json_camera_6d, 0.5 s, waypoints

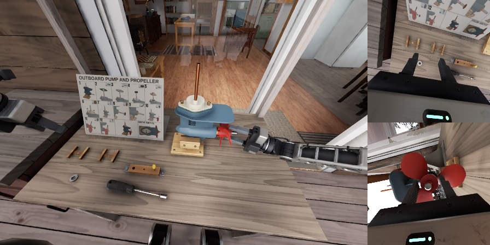R 195 42 516, -90 -31 31, 0 71 71, 52. L -412 17 376, 3 42 90, 100 6 -6, 52. Base. Head 5 45. Camera 510, 0 -71 -71
{"right": {"position": [0.195, 0.042, 0.516], "rotation": [0.436, -0.636, 0.637, 0.002, 0.709, 0.706], "gripper": 0.052}, "left": {"position": [-0.412, 0.017, 0.376], "rotation": [0.085, -0.903, 0.421, 0.996, 0.064, -0.063], "gripper": 0.052}, "base": [0.000, 0.000, 0.000], "head": [0.089, 0.783]}

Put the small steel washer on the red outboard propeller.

{"right": {"position": [0.296, 0.062, 0.452], "rotation": [0.436, -0.635, 0.637, 0.003, 0.709, 0.705], "gripper": 0.052}, "left": {"position": [-0.436, 0.131, 0.453], "rotation": [0.167, -0.899, 0.405, 0.986, 0.139, -0.098], "gripper": 0.052}, "base": [0.000, 0.000, 0.000], "head": [0.089, 0.783]}
